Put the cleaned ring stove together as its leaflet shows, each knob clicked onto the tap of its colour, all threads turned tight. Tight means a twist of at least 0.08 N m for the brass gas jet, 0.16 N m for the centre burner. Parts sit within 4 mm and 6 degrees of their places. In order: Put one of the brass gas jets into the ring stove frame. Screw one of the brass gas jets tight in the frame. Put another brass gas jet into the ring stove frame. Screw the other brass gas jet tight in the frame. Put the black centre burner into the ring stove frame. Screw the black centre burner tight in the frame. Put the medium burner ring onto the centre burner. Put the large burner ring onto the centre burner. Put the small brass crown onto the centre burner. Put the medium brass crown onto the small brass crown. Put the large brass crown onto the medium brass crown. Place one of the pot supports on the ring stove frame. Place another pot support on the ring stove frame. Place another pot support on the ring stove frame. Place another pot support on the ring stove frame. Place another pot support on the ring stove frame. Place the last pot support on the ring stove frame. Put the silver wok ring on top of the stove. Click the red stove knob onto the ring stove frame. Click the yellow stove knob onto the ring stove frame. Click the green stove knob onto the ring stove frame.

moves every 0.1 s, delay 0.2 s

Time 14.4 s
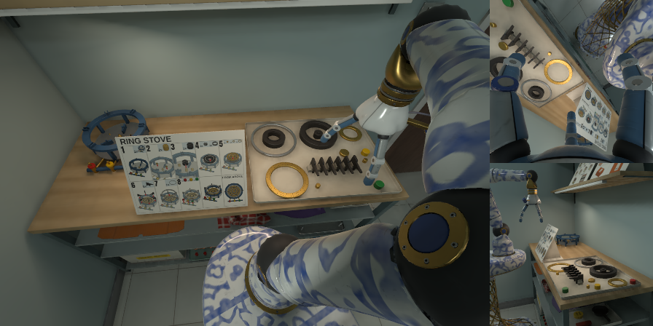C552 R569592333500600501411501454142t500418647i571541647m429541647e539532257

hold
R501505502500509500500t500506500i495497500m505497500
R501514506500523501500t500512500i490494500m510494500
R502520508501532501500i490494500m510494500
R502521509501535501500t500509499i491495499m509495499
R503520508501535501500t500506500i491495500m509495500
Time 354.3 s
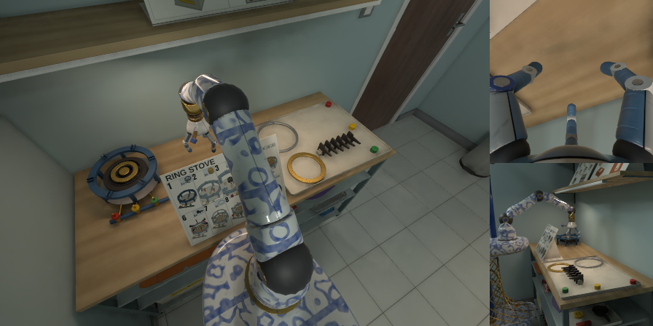C552 R455663404500600500414500552099t500443647i550529647m451529647e492567340

B498453499
B498460499
B499466499
B499474499
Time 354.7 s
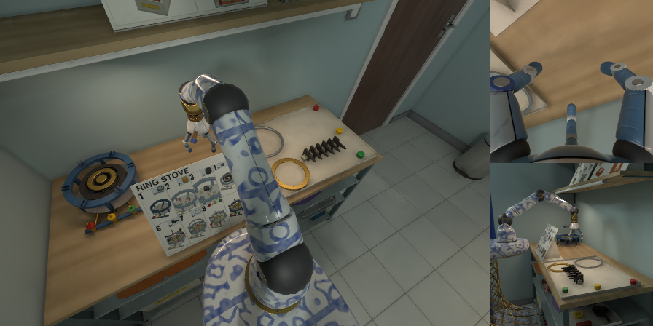C552 R455663404500600500414500552099t500443647i550529647m451529647e491567340

B499483499
B499491500
hold
hold
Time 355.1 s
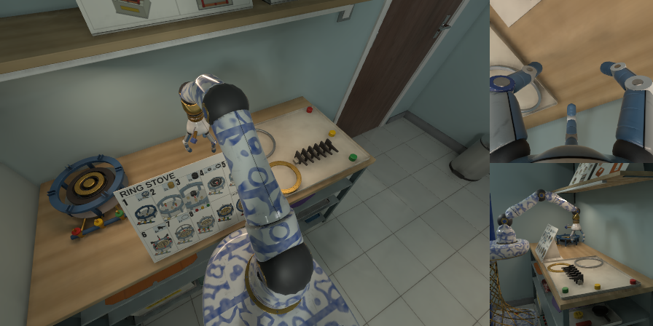C552 R455663404500600500414500552099t500443647i550529647m451529647e491567340

R502500501
R510503507
R519506515
R528509522
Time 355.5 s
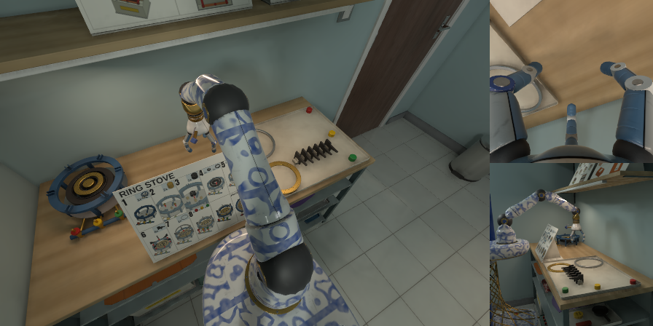C552 R457663406500600501414500552099t500443647i550529647m451529647e492567340

R534510526
R541512527
R547513524
R552513514
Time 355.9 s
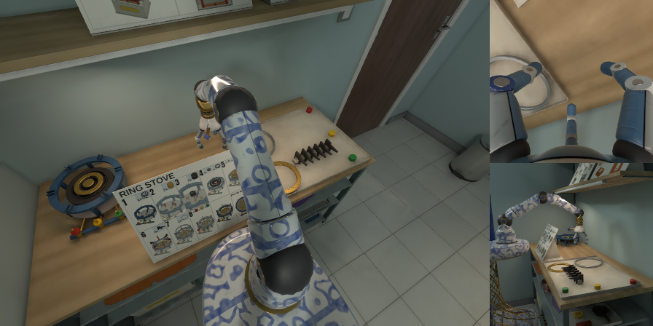C552 R470667416500600500414500552099t500443647i550529647m451529647e499573346

R554511504
R553510491
R551508482500500500500
R549507474
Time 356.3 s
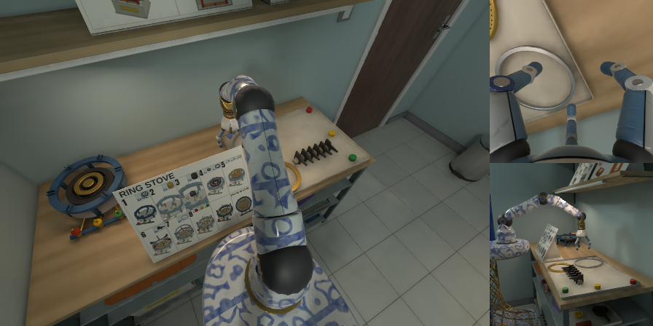C552 R492673418500600501414500552099t500443647i550529647m451529647e510571348

R547506470
R546506468
R546506468
R547506468
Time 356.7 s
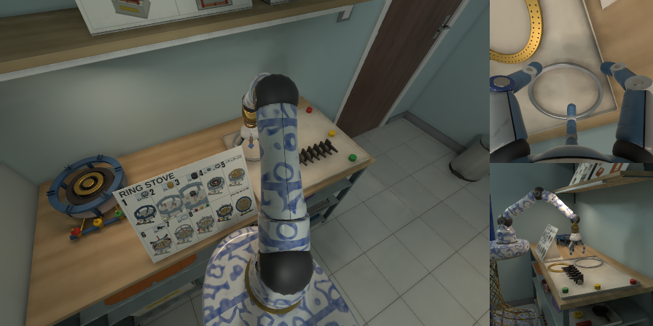C552 R512676407500600501414500551099t500443647i550529647m451529647e520562343

R546506468
R543507470
R539508473499500500500
R532509478
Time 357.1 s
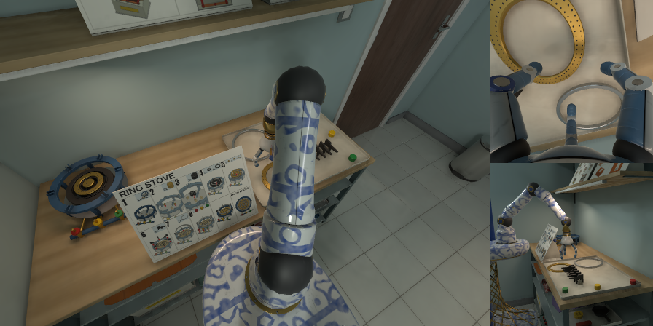C552 R531678394500600501414500551099t500443647i550529647m451529647e530556338

R526510483
R515511489
R507511495
R501508499
